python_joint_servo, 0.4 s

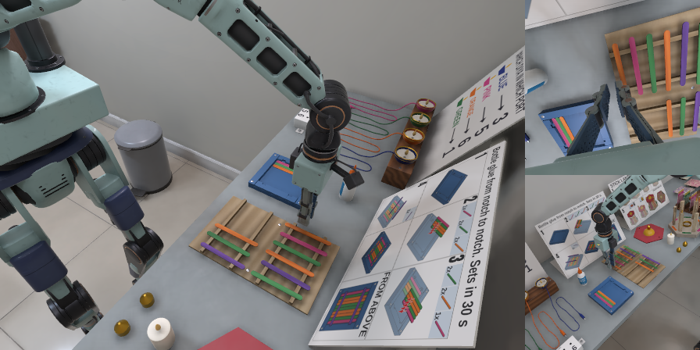R joints -25 64 8 67 -9 50 26, 577 306 51, 0 1 -100, 15 -99 -1, 14. Torso joints 430. Base. Camera 762 -125 606, -42 58 -69, 79 61 3
arm.servo_j([-0.432, 1.118, 0.139, 1.163, -0.153, 0.870, 0.445])
arm.gripper.move(0.014)
torso.move(0.430)
base.move(0.000, 0.000, 0.000)

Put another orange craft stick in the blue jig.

arm.servo_j([-0.407, 1.160, 0.127, 1.092, -0.164, 0.908, 0.411])
